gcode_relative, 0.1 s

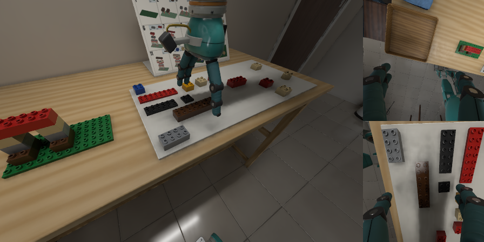R 349 -248 830, 1 -1 -100, 99 -17 1, 126, tips 0 -74 146, 12 73 147, -12 73 147. L 441 400 1124, 0 0 -100, 0 -100 0, 126, tips 0 75 145, 12 -74 147, -12 -74 147. Base. Head -39 46. Camera 169 -51 998, 54 -44 -72, -63 -78 0

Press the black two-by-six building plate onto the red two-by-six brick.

T1 M100 (thumb) 0.0 3.6 0.2
T1 M100 (index) 0.0 -4.1 0.3
T1 M100 (middle) 0.0 -4.9 0.3
